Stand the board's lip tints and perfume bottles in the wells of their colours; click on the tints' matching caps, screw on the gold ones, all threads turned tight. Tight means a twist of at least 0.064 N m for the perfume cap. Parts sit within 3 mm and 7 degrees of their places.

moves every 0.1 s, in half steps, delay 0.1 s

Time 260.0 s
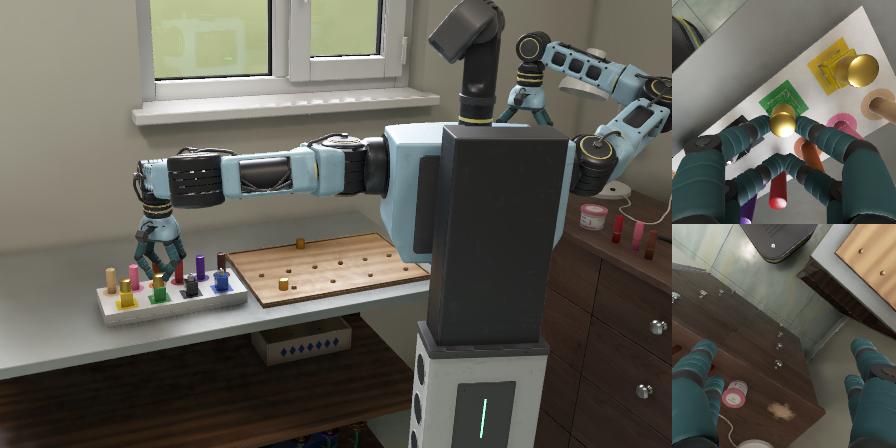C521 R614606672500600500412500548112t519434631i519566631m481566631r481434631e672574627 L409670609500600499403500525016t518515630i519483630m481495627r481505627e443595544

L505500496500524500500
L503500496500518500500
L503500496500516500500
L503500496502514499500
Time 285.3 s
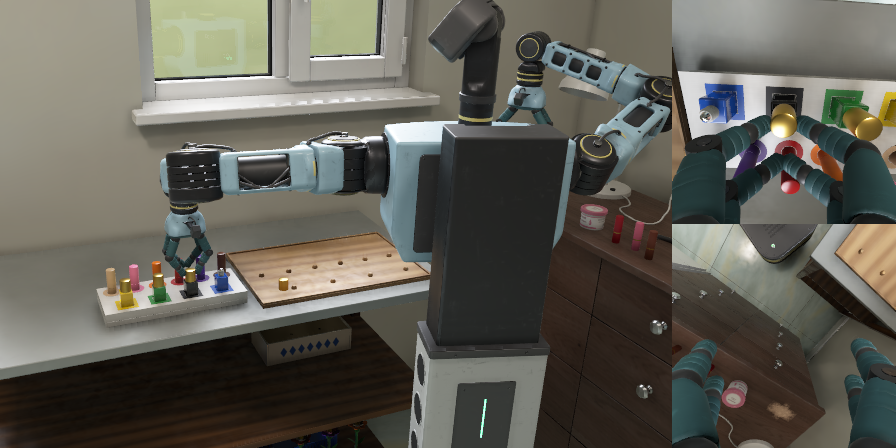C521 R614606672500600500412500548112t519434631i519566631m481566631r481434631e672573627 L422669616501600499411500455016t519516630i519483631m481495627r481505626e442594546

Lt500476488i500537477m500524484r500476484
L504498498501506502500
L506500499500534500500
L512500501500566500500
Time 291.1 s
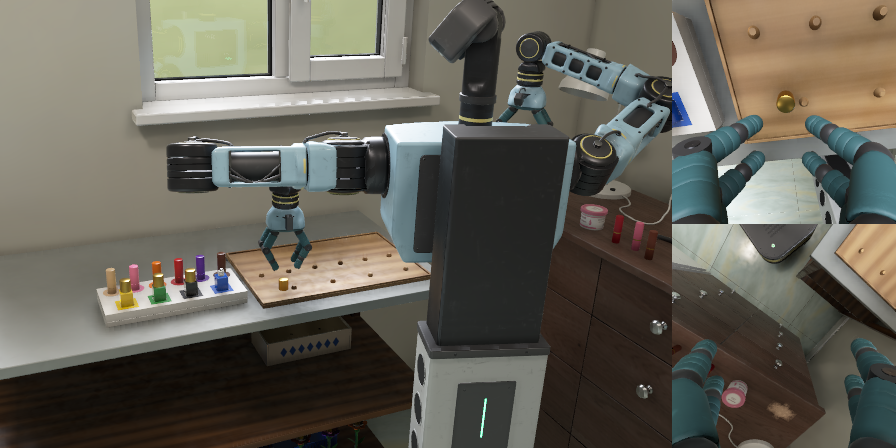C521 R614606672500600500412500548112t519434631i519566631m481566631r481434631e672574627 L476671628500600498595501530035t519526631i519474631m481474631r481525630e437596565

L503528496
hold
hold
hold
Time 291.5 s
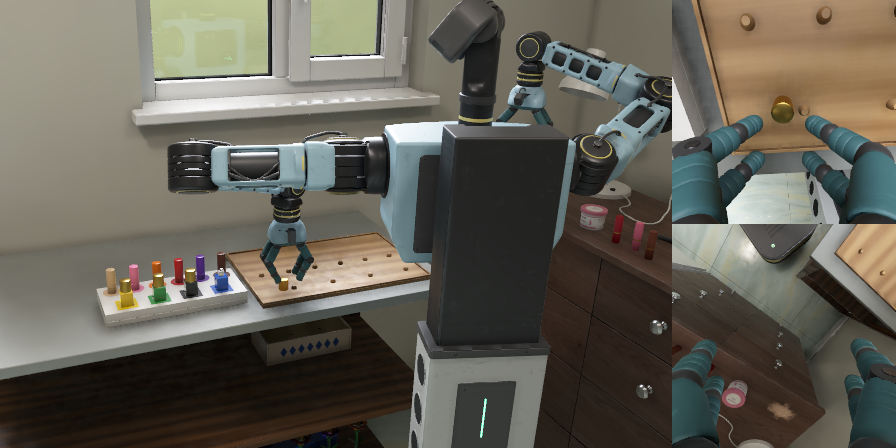C521 R614606672500600500412500548112t519434631i519566631m481566631r481434631e672574627 L476677627500600499594500533035t519526631i519474631m481474631r481525630e437597567

hold
hold
L497516499
L496530500t500497499i500506499m500505499r500495499
L496536502t500496500i500504500m500504500r500496500
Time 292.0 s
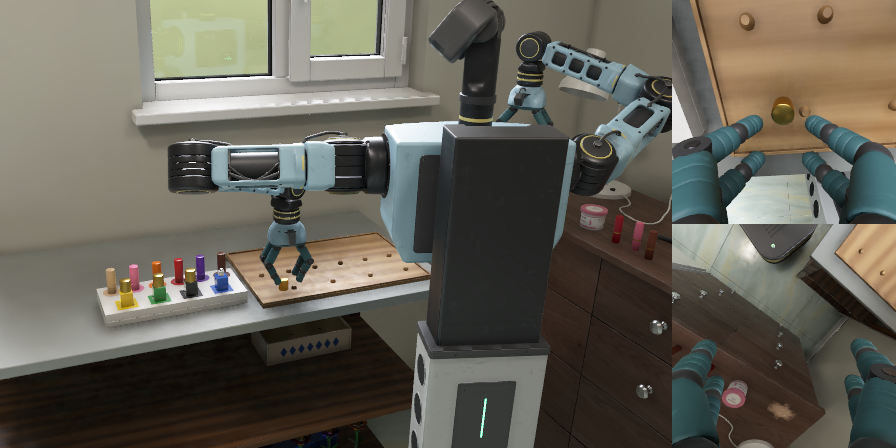C521 R614606672500600500412500548112t519434631i519566631m481566631r481434631e672574627 L476679627500600499594500533035t519526631i519474631m481475631r481525630e437597567

L498530501t500489500i500511500m500511500r500490500
L499518498t500490501i500511501m500510501r500490501
Lt500496500i500503500m500503500r500497500
Lt500496498i500509496m500508497r500492497
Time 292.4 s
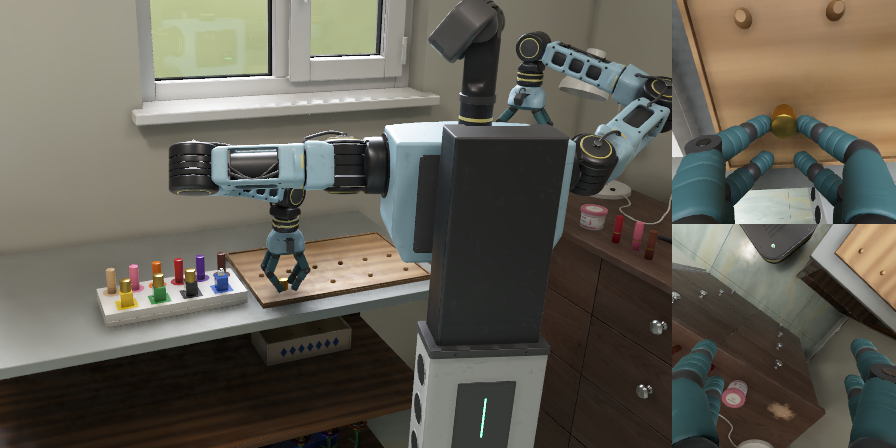C521 R614606672500600500412500548112t519434631i519566631m481566631r481434631e672574627 L476683628500600499594500533019t519517632i519482632m481485631r481515631e437598569

L501502497t500490495i500518492m500515493r500486493
Lt500487494i500522490m500518491r500482491
Lr500487494
L502494499t500486495i500523490m500510495r500490496
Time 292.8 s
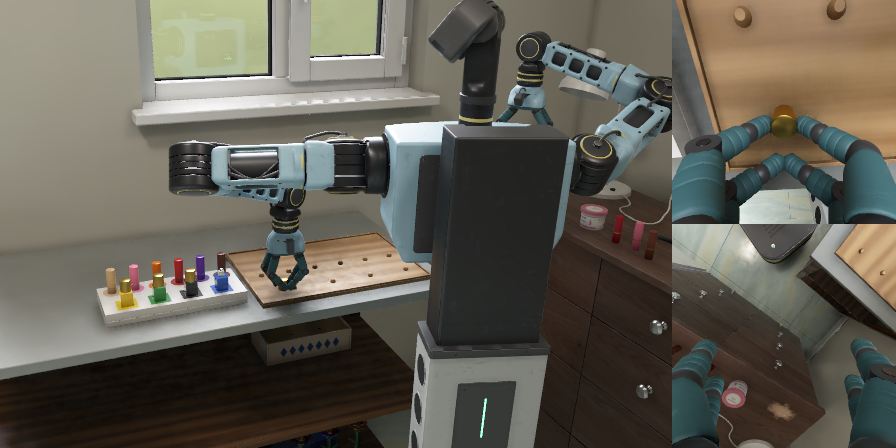C521 R614606672500600500412500548112t519434631i519566631m481566631r481434631e672574627 L476684628500600499594500533017t519516630i519483630m481494626r481506626e437598569

L502460499
L500422500
L497390504
L493378510500498500500
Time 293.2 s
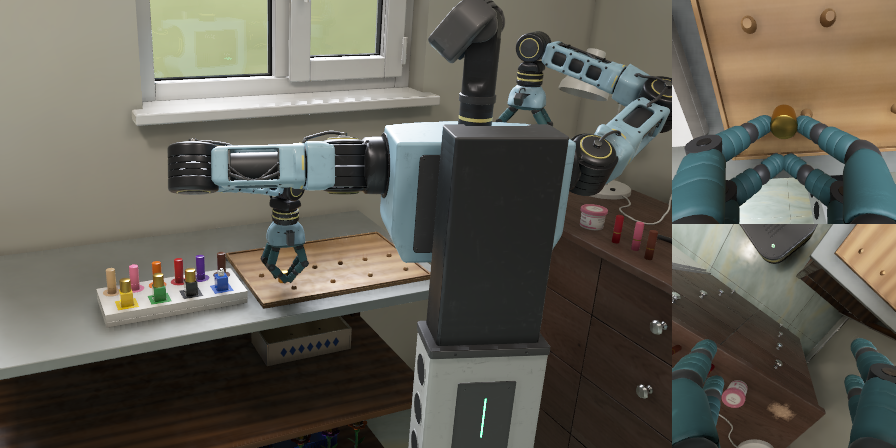C521 R614606672500600500412500548112t519434631i519566631m481566631r481434631e672574627 L476676628500600499594500533017t519516630i519483630m481494627r481506627e437597567

L472398540500494500500
L448426568498488501500
L430454592498482501500
L420470603500476500500
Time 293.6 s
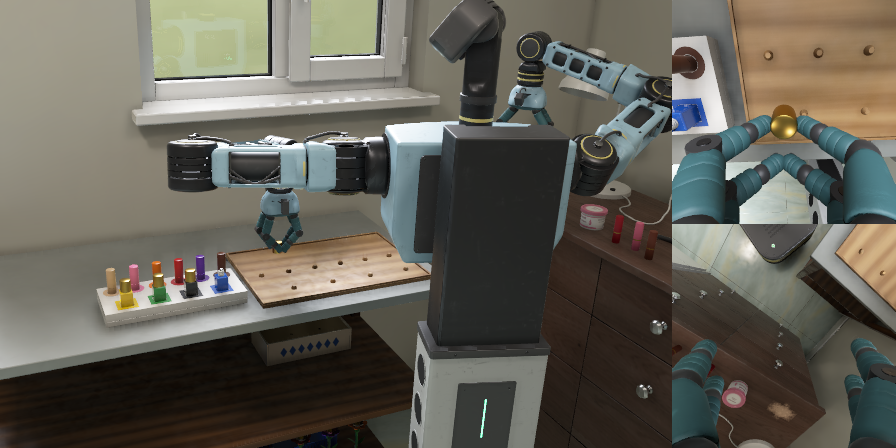C521 R614606672500600500412500548112t519434631i519566631m481566631r481434631e672574627 L470661635500600499593500537017t519516630i519483630m481494627r481505627e437596566

L416478603501470502500
L413482598501464502500
Re498498501 L416486581502458504500e506500559
L420490560504454503500
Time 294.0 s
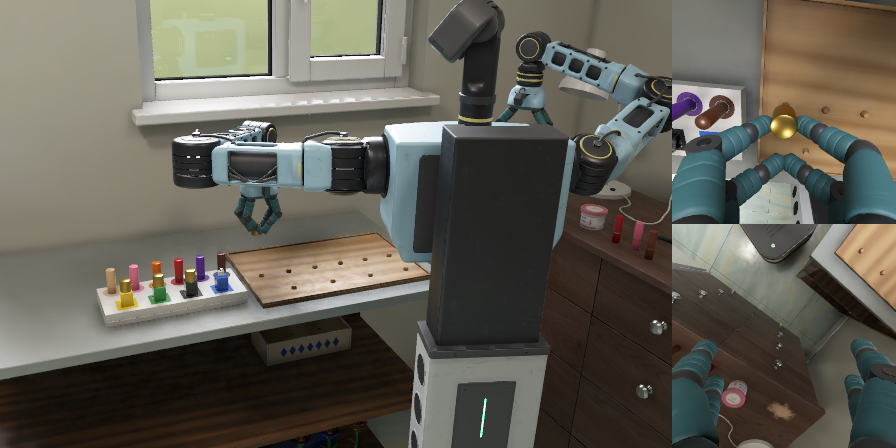C521 R614606672500600500412500548112t519434631i519566631m481566631r481434631e672574627 L457658651501600498586501552017t519516630i519483630m481494627r481505627e437597577

L431494523504452503500
L443498487501450502500
L459502446501450502500
L473504413501452502500
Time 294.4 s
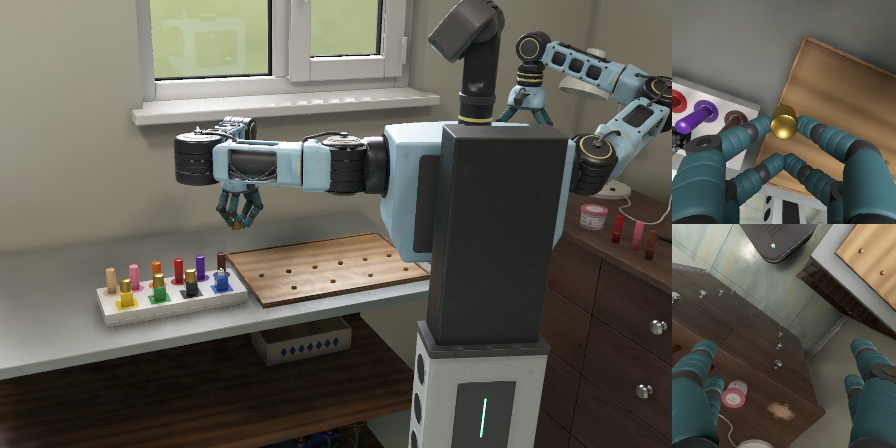C521 R614606672500600500412500548112t519434631i519566631m481566631r481434631e672573627 L446657655500600499569501573017t519516630i519483630m481494627r481505627e438597580

L485506388501458502500
L494508375501464502500
L503510369500470500500
L508514370498474501500e525490378
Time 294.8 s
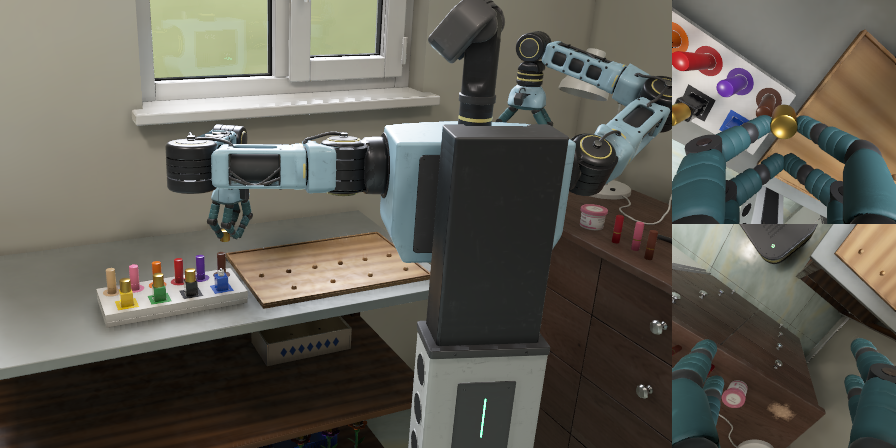C521 R614606672500600499412500548112t519434631i519566631m481566631r481434631e672573627 L443659635499600500548500587017t519516630i519483630m481494627r481505627e438595559

L508518386497480499500e529494396
L510520407497486499500
L507522439
L504522467
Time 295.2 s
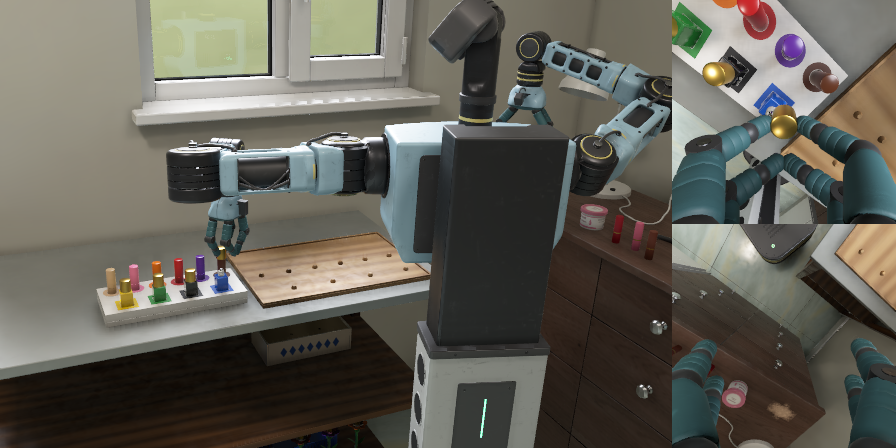C521 R614606672500600500412500548112t519434631i519566631m481566631r481434631e672573627 L444661620499600499540501591017t519516630i519483630m481494627r481505627e442594546

L502516486
hold
hold
hold
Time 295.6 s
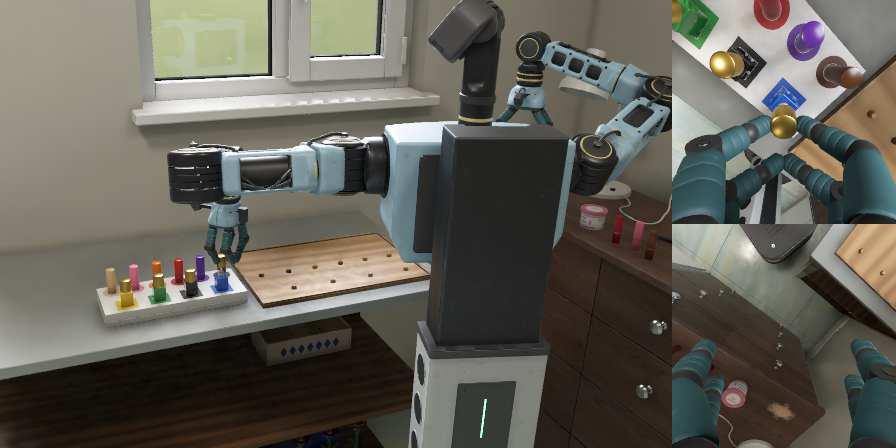C521 R614606672500600500412500548112t519434631i519566631m481566631r481434631e672573627 L444664618500600499540501592017t519516630i519483630m481494627r481505627e443593543

hold
L501500497
L501504497
L501508497
L501510497
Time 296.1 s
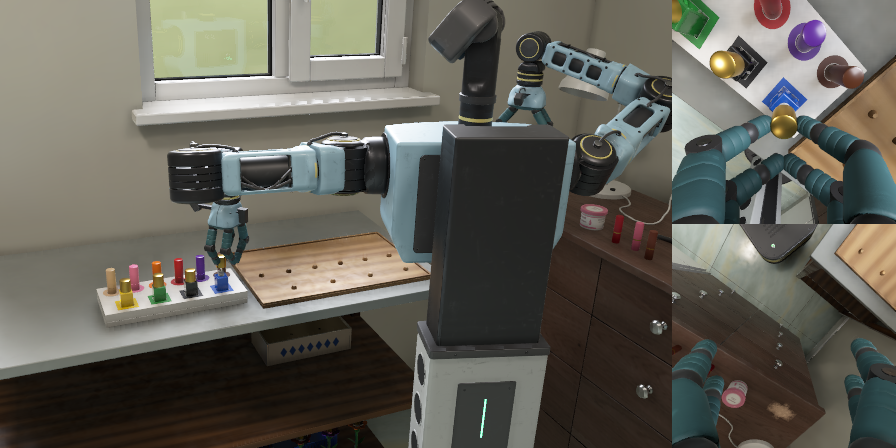C521 R614606672500600500412500548112t519434631i519566631m481566631r481434631e672573627 L444664618500600499540501592017t519516630i519483630m481494627r481505627e443593543

L504512498
L504512498
L502512499
L501510497
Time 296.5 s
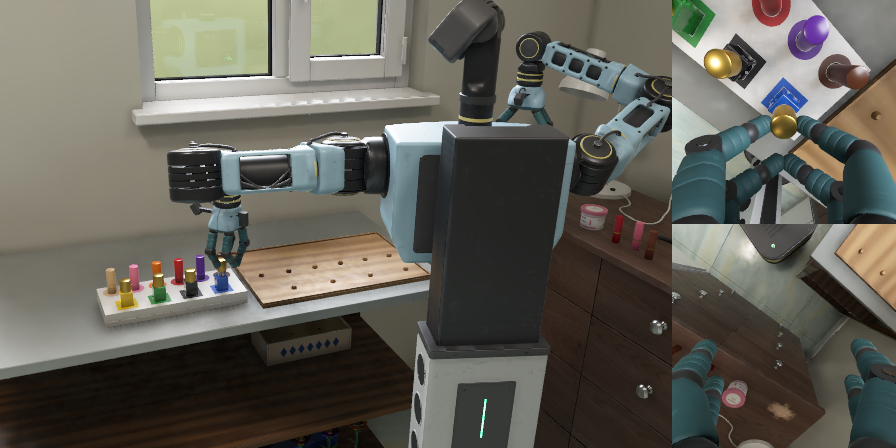C521 R614606672500600500412500548112t519434631i519566631m481566631r481434631e672573627 L445667618500600499540501592017t519516630i519483630m481494627r481505627e443593544

L501510497
L501510497
L501510497
hold
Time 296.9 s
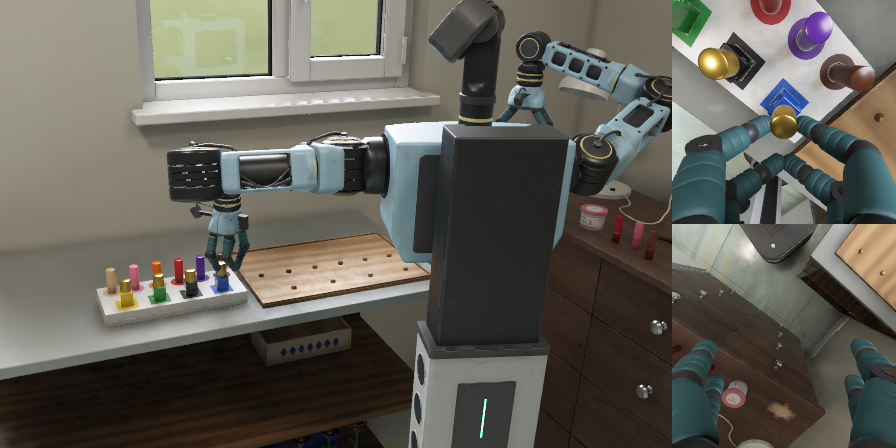C521 R614606672500600500412500548112t519434631i519566631m481566631r481434631e672573627 L445668618500600499540501592017t519516630i519483630m481494627r481505627e443593544

hold
hold
L502498499
hold
hold
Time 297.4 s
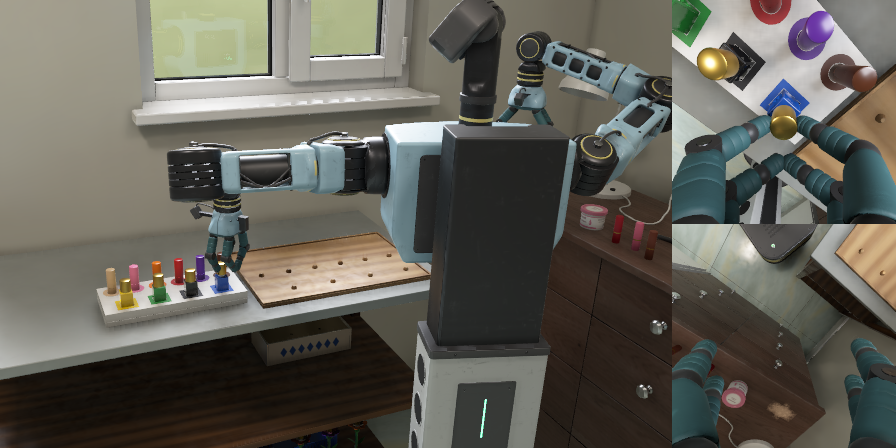C521 R614606672500600500412500548112t519434631i519566631m481566631r481434631e672573627 L445668618500600499540501592016t519516630i519483630m481494627r481505627e443593544

hold
L501500497
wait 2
L496500491502548499500
L491500486502596499500
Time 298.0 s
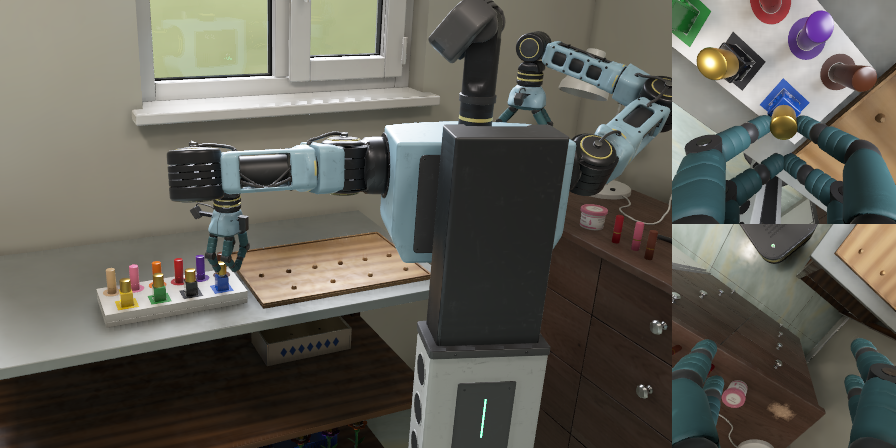C521 R614606672500600500412500548112t519434631i519566631m481566631r481434631e672573627 L445668617500600499541501591016t519516630i519483630m481494627r481505627e443593544

L485500483501634497500
L481500482499650498500e505496491
L476500487499656498500e504500489
L476500491500658500500e502500499
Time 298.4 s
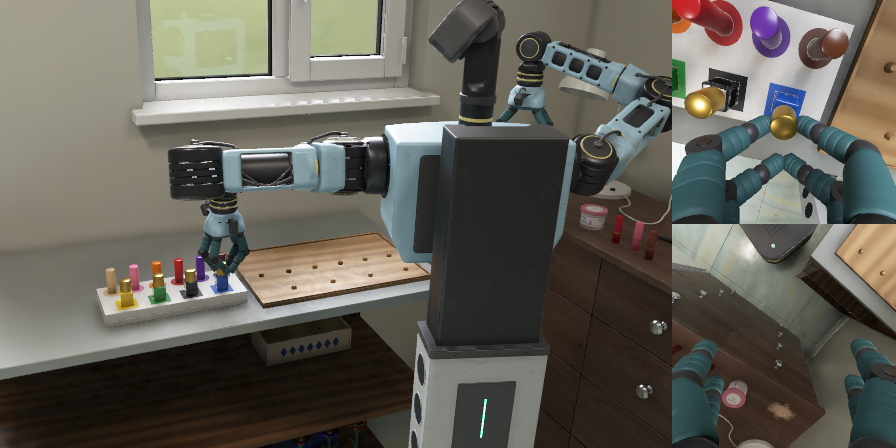C521 R614606672500600500412500548112t519434631i519566631m481566631r481434631e672573627 L443668615500600499585500552016t519516630i519483630m481494627r481505627e443592543

L475500498500660500500e499500503
L475500503499660498500e496500506
L477500508499660498500
L480500514499660498500
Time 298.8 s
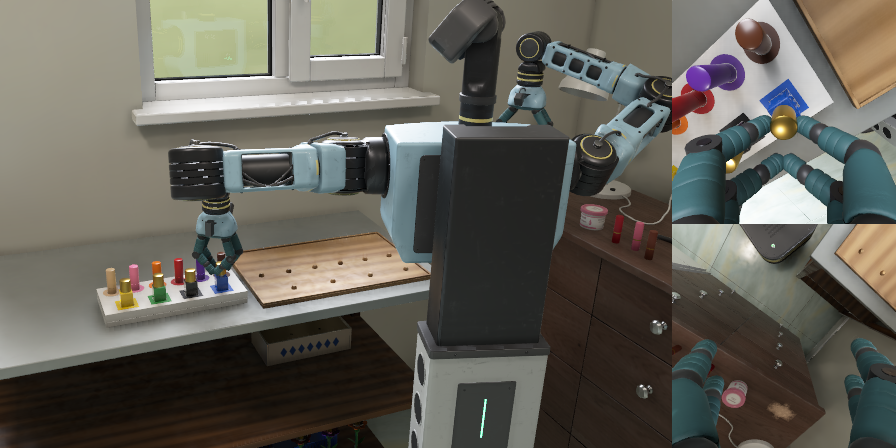C521 R614606672500600500412500548112t519434631i519566631m481566631r481434631e672574627 L438669615500600499591500458016t519516630i519483630m481494627r481505627e443592543

L484500518499658498500
L488502521501658497500
L493502523501658497500e490508525
L500500524502658499500e491508524
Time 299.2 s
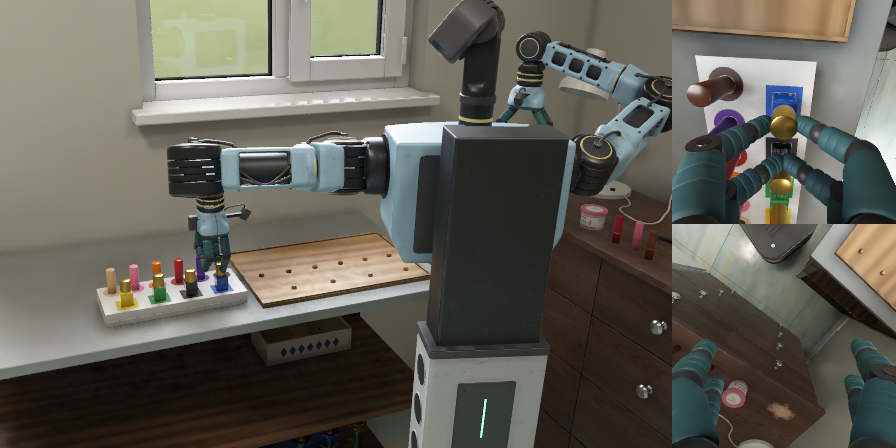C521 R614606672500600500412500548112t519434631i519566631m481566631r481434631e672574627 L435669618500600499536499407016t519516630i519484630m481494627r481505627e442591545

L507500523500658500500e491508519
L510500522500658500500e492506521
L516500519500660500500
L520500515499660498500
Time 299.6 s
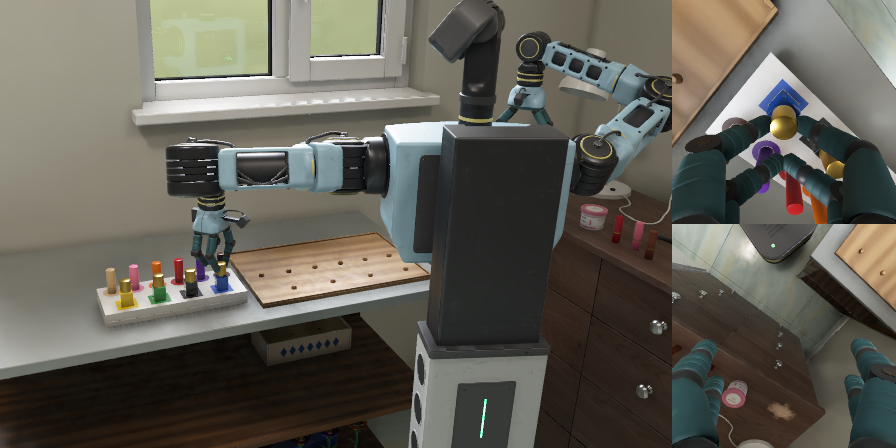C521 R614606672500600500412500548112t519434631i519566631m481566631r481434631e672573627 L436669622500600499451499413016t519516630i519484630m481494627r481505627e441592549

L523500511499660498500
L526500508499658498500
L527500501499658498500e497504504
L527500496501658497500
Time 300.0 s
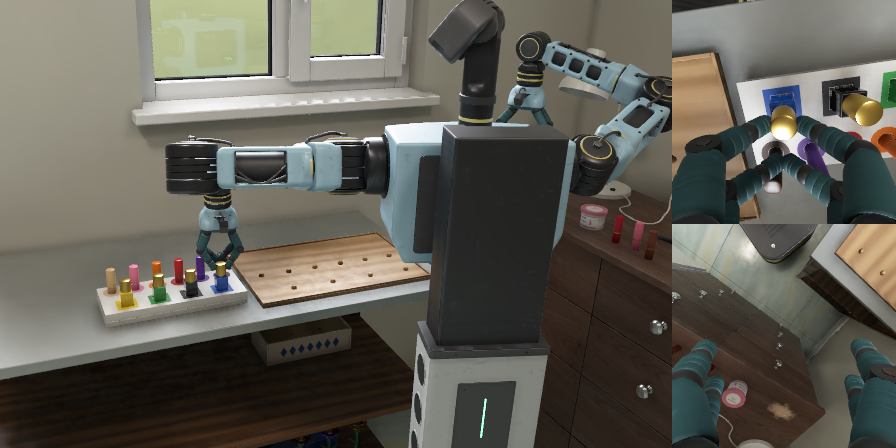C521 R614606672500600500412500548112t519434631i519566631m481566631r481434631e672574627 L439669624500600499402499483016t519516630i519484630m481494627r481505627e440592551

L526500490501658497500
L524500485501658497500
L519500480501660497500
L514500478499652498500e505496482
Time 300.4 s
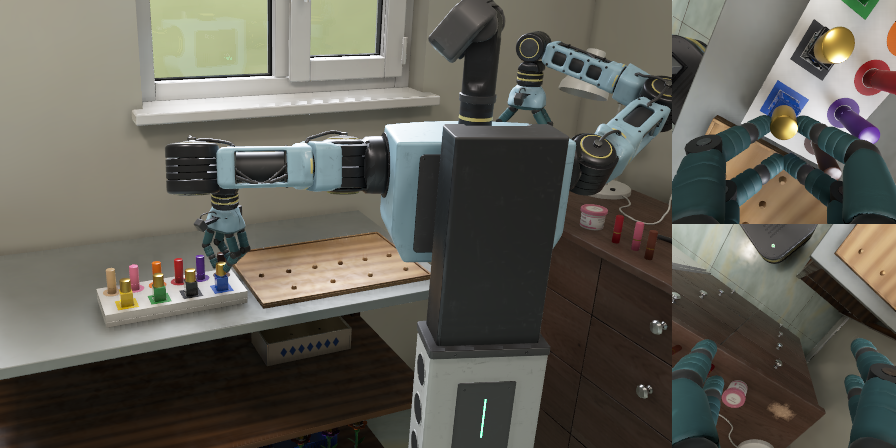C521 R614606672500600500412500548112t519434631i519566631m481566631r481434631e672573627 L443669623500600499424501564016t519516630i519484630m481494627r481505627e440592550

L509500481500620500500
L505500487500580500500
L503500492500542500500
hold
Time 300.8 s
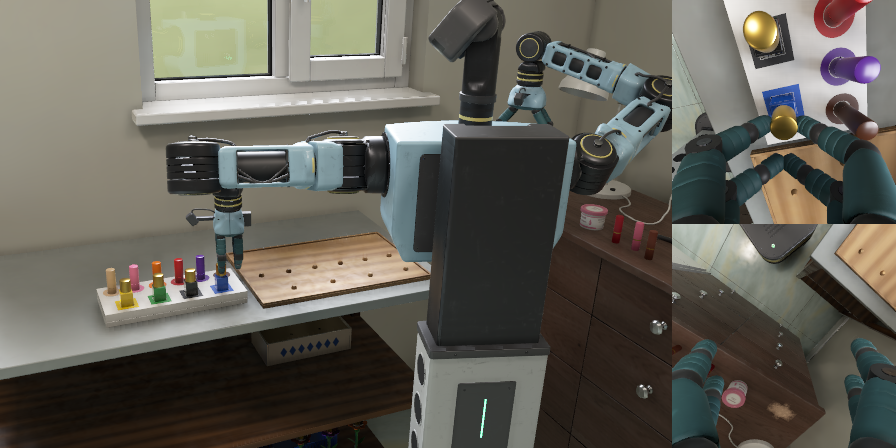C521 R614606672500600500412500548112t519434631i519566631m481566631r481434631e672573627 L445669620499600499487501599016t519516630i519484630m481494627r481505627e441591548

hold
hold
hold
L501500497t500490497i500518493m500508497r500493497
L501502497t500497499i500506498m500503499r500498499
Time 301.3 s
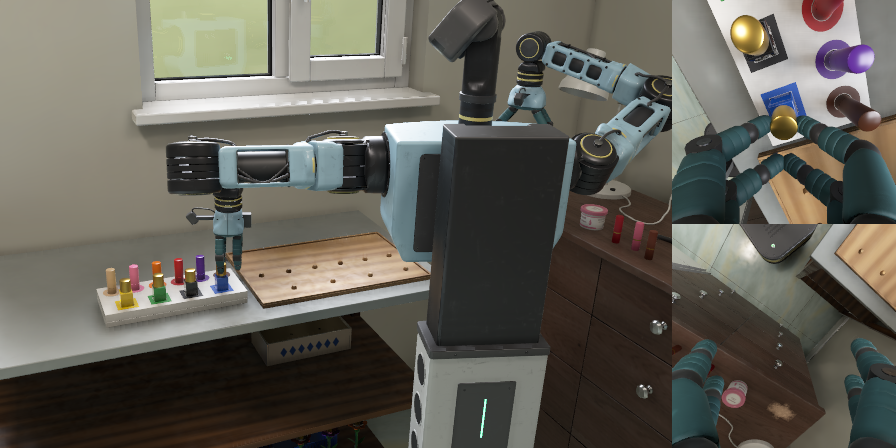C521 R614606672500600500412500548112t519434631i519566631m481566631r481434631e672573627 L445669620499600499492501600017t519517630i519483631m481494627r481506627e441591548

Lt500501500i500499500m500499500r500501500
L500500500500494500500t500503500i500497500m500497500r500503500
L498496505500454500500t500505500i500495500m500495500r500505500
L497492512500410500500t500507500i500493500m500489502r500512502
L492492517501374502500t500504500i500495500m500488503r500513503
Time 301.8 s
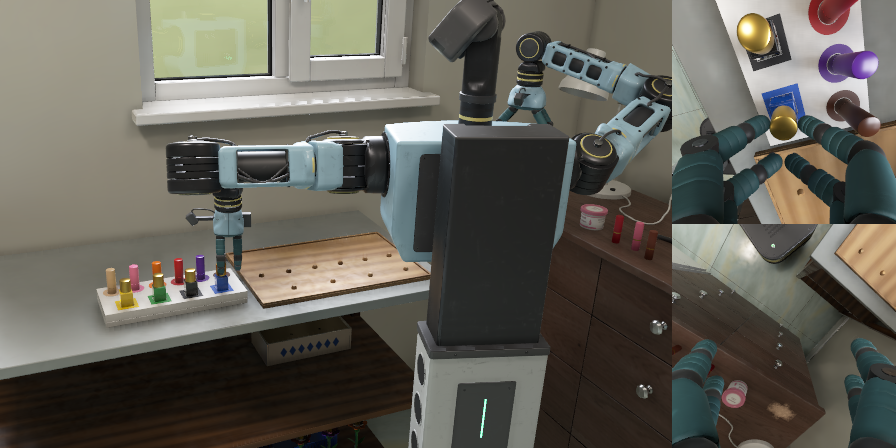C521 R614606672500600500412500548112t519434631i519566631m481566631r481434631e672573627 L445669620500600499480501598025t519521630i519479631m481490627r481510627e441591548

L488496517501358502500i500498500m500489503r500511503e494510511
L485498516501352502500m500493502r500507502
L481498511501350502500m500495501r500504501
L479498508501350502500t500500501
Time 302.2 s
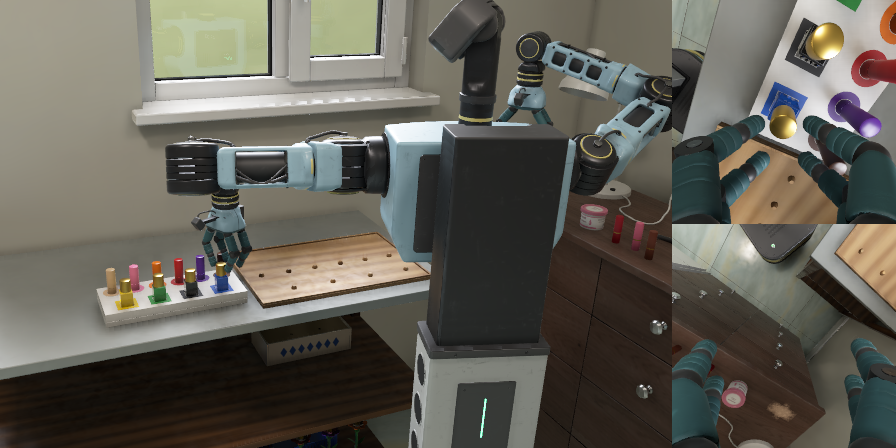C521 R614606672500600500412500548112t519434631i519566631m481566631r481434631e672573627 L442669624500600499412501547032t519524630i519476631m481478631r481522630e440592550

L477498502501350502500
L477498498501350502500
L479498492501350502500r500501500e501504497
L481498487501350502500e503504492
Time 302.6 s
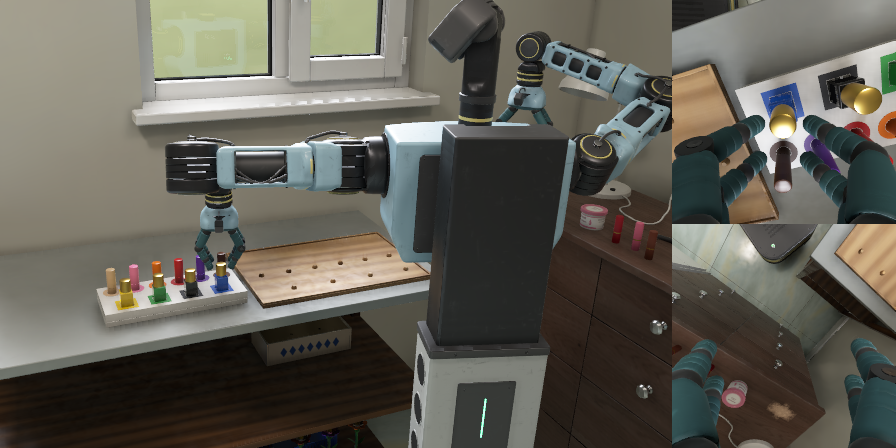C521 R614606672500600500412500548112t519434631i519566631m481566631r481434631e672573627 L439669624500600499403500476032t519524631i519476631m481476631r481523631e440592551

L483498483501350502500e504506489
L486498480501350502500
L490500478501350502500
L493498477501350502500
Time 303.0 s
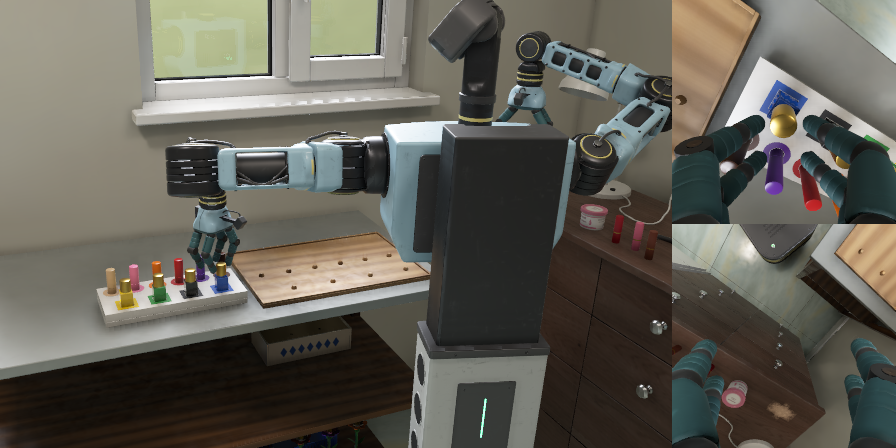C521 R614606672500600500412500548112t519434631i519566631m481566631r481434631e672573627 L436669621500600499461499408032t519524631i519476631m481476631r481524631e441592548

L499498474500350500500
L506498475500350500500e508500483
L510498475500348500500e509502481
L514498478501348502500e509502481
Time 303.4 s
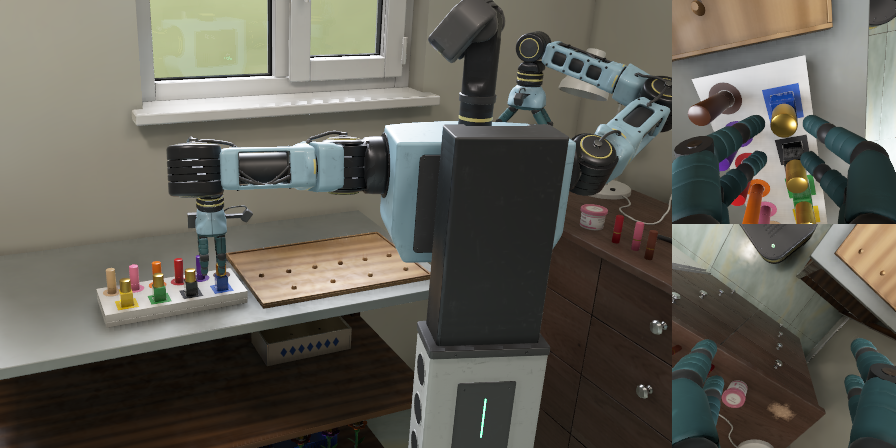C521 R614606672500600500412500548112t519434631i519566631m481566631r481434631e672573627 L436669618500600499533499406032t519524631i519476631m481476631r481524631e442591546

L518498481499350503500e507500481
L519500484499350503500e505500491
L524500489501350502500e504500494
L523500493501350502500e503502492
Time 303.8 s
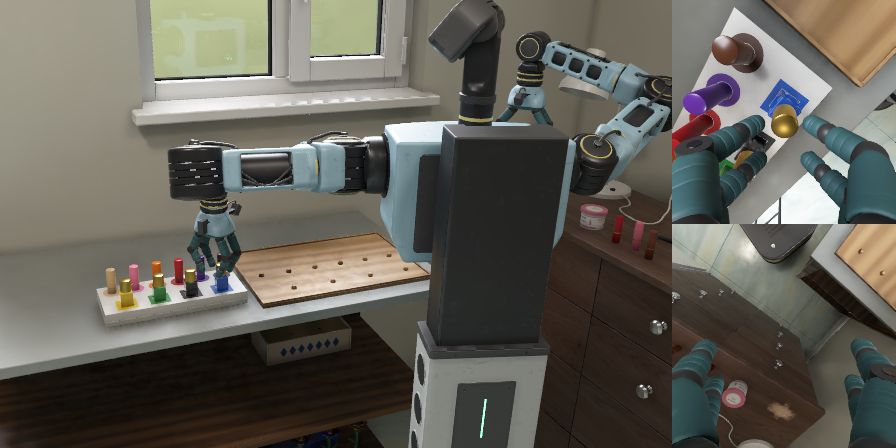C521 R614606672500600500412500548112t519434631i519566631m481566631r481434631e672573627 L438669615500600499592500461032t519524631i519476631m481476631r481524631e443592543

L526498499501350502500e500502500
L526498503501348502500e497504508
L524498509501348502500e495506509
L521498512501350502500
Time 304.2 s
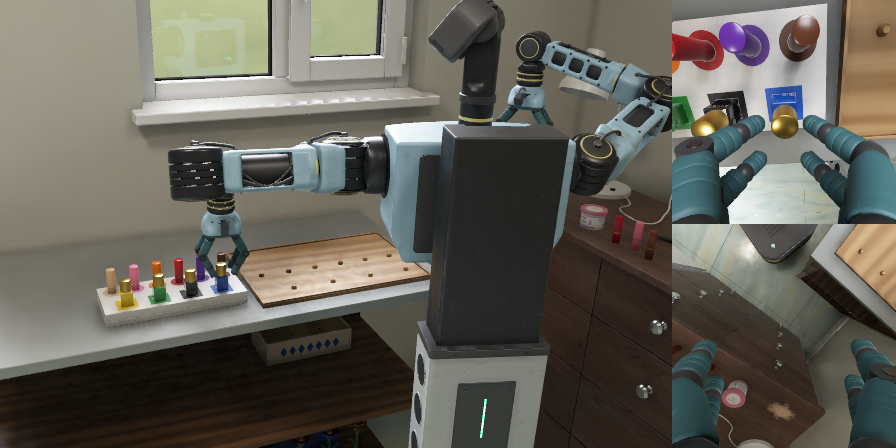C521 R614606672500600500412500548112t519434631i519566631m481566631r481434631e672573627 L442668615499600499591501542032t519524631i519476631m481476631r481524631e444592542

L516500515500358500500t500493499i500505500m500505500r500495500
L510500513500396500500t500488499i500511500m500511500r500489500
L505502506500440500500t500489500i500511501
Lt500498500i500501500m500504500r500496500
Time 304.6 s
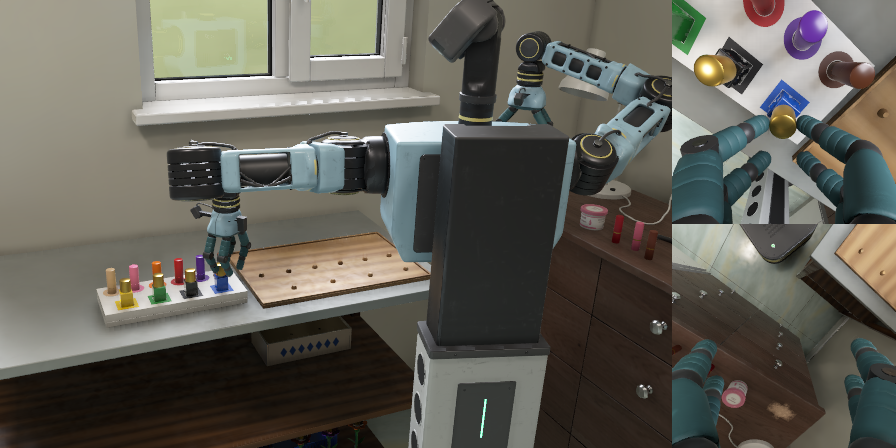C521 R614606672500600500412500548112t519434631i519566631m481566631r481434631e672573627 L444669618500600499541501591020t519517631i519481631m481482631r481518631e443592544

Lt500502499i500499499m500504500r500496500
Lt500493497i500511496m500507498r500493498
Lt500482493i500527489m500521490r500479490
Lt500474487i500537479m500531480r500469480
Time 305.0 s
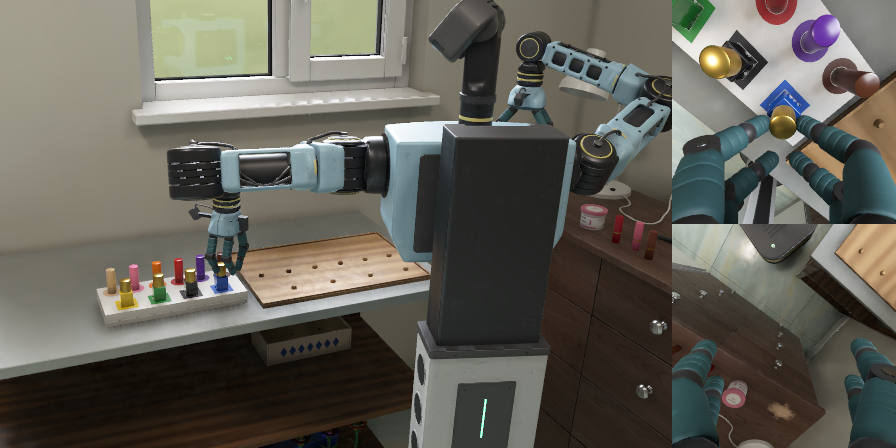C521 R614606672500600500412500548112t519434631i519566631m481566631r481434631e672573627 L444669618500600499535501594017t519515631i519482631m481493629r481507628e442592545

Lt500474486i500539476m500528480r500472480
Lt500475487m500525482r500475482
Li500539476r500475483
L501498497500508500500
L498500492500548500500
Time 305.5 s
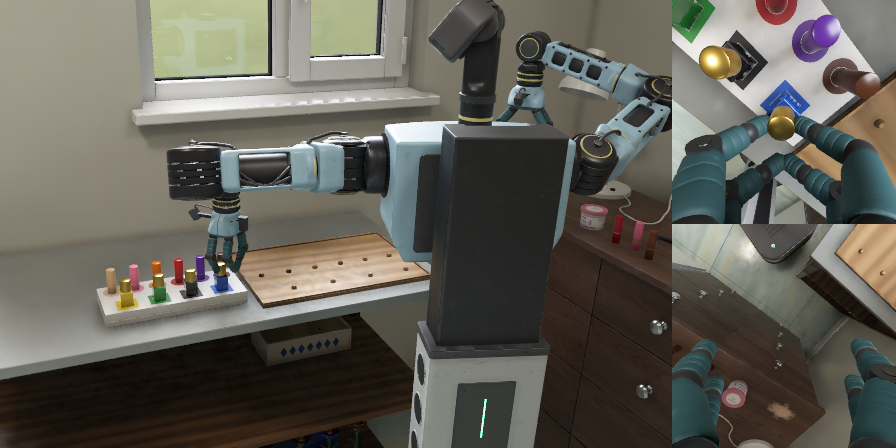C521 R614606672500600500412500548112t519434631i519566631m481566631r481434631e672573627 L444669618500600499535501594015t519513630i519483631m481495627r481505627e442592545

L493500486500596500500e505500487
L487502482502632499500e507500488
L483500483501648497500e507500486
L481500487499656498500
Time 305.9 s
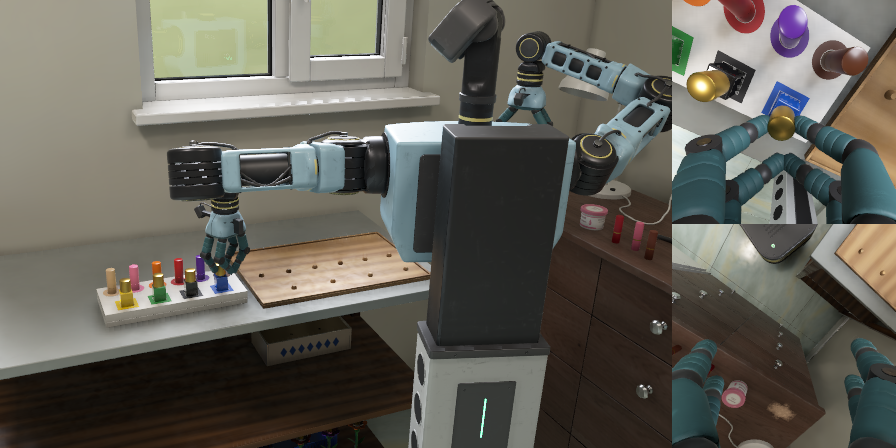C521 R614606672500600500412500548112t519434631i519566631m481566631r481434631e672574627 L443669616500600499576501564015t519513630i519483631m481495627r481505627e443592543

L477500493499658498500
L477500498501658497500
L477500502501658497500e497500508
L479500508501660497500e495504509
